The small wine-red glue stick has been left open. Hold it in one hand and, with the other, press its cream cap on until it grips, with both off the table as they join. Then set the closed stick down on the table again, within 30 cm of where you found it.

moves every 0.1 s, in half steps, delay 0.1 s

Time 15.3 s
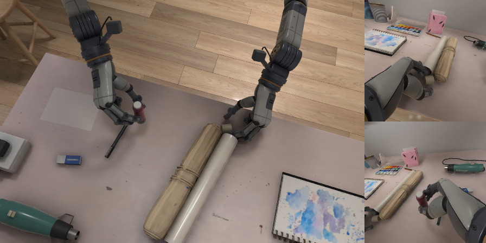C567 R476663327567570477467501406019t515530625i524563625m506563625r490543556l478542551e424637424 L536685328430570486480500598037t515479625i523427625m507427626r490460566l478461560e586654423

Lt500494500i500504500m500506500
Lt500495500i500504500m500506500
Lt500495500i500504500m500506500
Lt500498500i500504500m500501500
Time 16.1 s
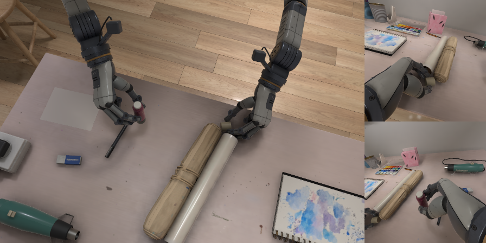C567 R476663327567570477467501406019t515530625i524563625m506563625r490543556l478542551e424637424 L536686328430570486480500598022t515473624i523438625m507435625r490460566l478461560e586654423

Lt500496499i500501499m500502499r500500499l500500499
Lt500491499i500501499m500504499r500500497l501500498
Lt500492499l501500497
L504498502i499502499r500500497
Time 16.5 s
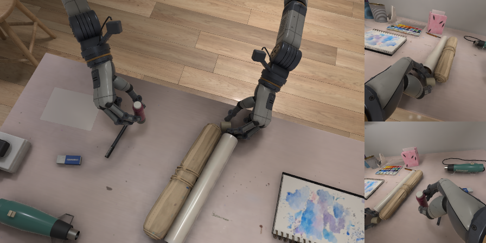C567 R476663327567570477467501406019t515530625i524563625m506563625r490543556l478542551e424637424 L536686328430570486480500598018t515471624i524438625m507437625r490460564l479461559e586654423

L510496502500502500500i499504499r500500497l501500497
L519492502500508500500t501495499r500500497
L527490499500516500500t501493499i499505499m500504499r500500497l500500498
L531490494501526498500r500500497l500500498
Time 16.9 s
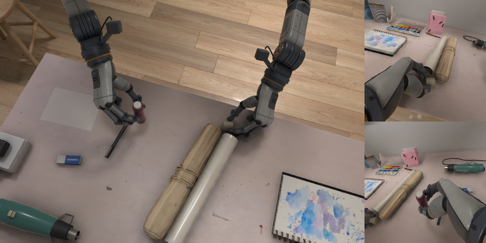C567 R476663327567570477467501406019t515530625i524563625m506563625r490543556l478542551e424637424 L539684328430570489484500599018t515470624i524438625m507437625r491460561l479461555e592651421

L533492490501534498500
L532494487500536500500t501492498i499505499m499504499r499499498l500499498
L532496486500536500500
L531498483500536500500
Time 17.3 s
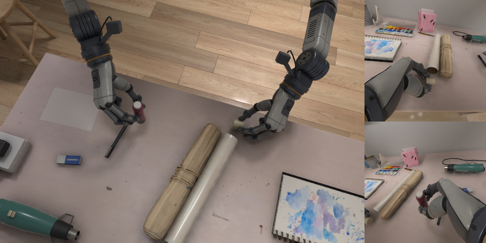C567 R476663327567570477467501406019t515530625i524563625m506563625r490543556l478542551e424637424 L546683327430571506508500600017t515470625i523439626m506437625r490459558l479460553e600643411

L529500484500534500500t502492498i500506498m500505498r500499499l500499499
L523504486500532500500t502490497
L519506486500528500500t502489497i499507498m500506497r500499499l500499499
L513506490500520500500t501489497r500499499l500499499
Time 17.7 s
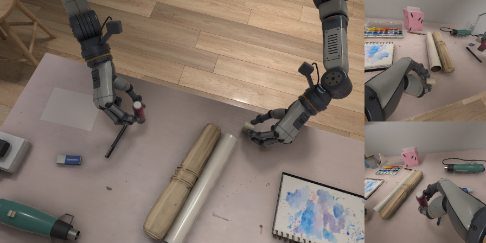C567 R476663327567570476467501406019t515530625i524563625m506563625r490543556l478542551e424637424 L552684324434571523533500594016t516470624i524440625m506437626r490458557l478459552e597641399

L509506495500512500500
L503506499t501491498i499505499m500505498r500499499
L500506500t501493498i499504498m500504498
L500506500
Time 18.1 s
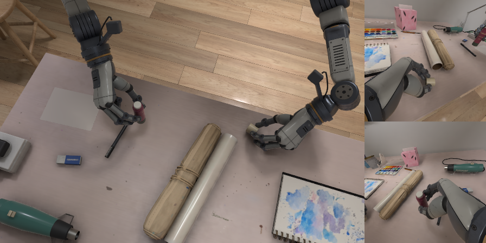C567 R476663327567570477467501406019t515530625i524563625m506563625r490543556l478542551e424637424 L554685323435571528540500592017t515470624i524440626m506437625r490457556l478458551e596640396

hold
Li499504499
hold
Lt501494499i500503500m500503499
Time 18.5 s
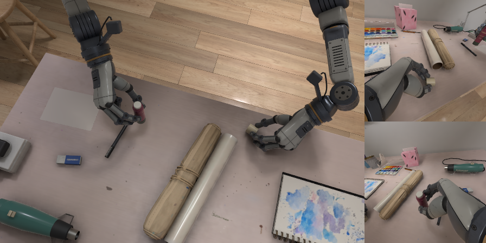C567 R476663327567570477467501406019t515530625i524563625m506563625r490543556l478542551e424637424 L554686323435571528540500592017t515470624i524439625m506437625r490457556l478458551e596640396

Lt500498500i500501500m500501500
Lt500501500i500499500m500499500
Lt500503500i500497499m500497500
Lt500505500i500495500m500494500
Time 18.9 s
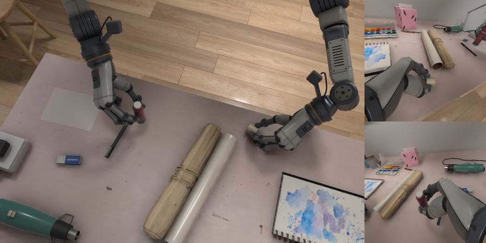C567 R476663327567570477467501406019t515530625i524563625m506564625r490543556l478542551e424637424 L554686323435571528540500592019t515471625i524438626m506437625r490457556l478458551e596640396

Lt500512500i500486500m500487500r500502504l501502504
Lt500510500r500501504l500501503
Lr500502507l501502505
Lt500502500l500501504
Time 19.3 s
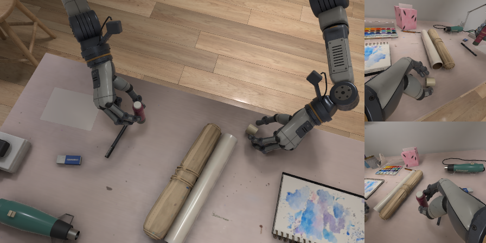C567 R476663327567570477467501406019t515530625i524563625m506563625r490543556l478542551e424637424 L554686323436571528540500592042t515482625i524425625m506424625r490459560l478460554e596640396

Lr500501505l500500503
Lr500500502l500500502
L498498499496502494500r500500502l501500502
L497498501493504486500
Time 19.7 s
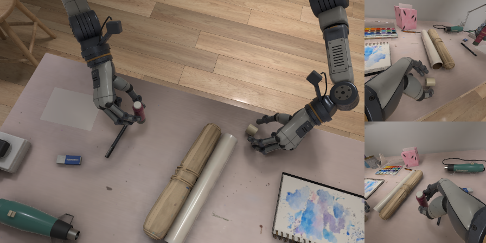C567 R476663327567570477467501406019t515530625i524563625m506564625r490543556l478542551e424637424 L554686323436571528540500592045t515483625i524424625m506423625r490460565l478461558e596640396

L497496503490504478500
L495496502487504470500
L495494502486504468500
L495494502486506468500
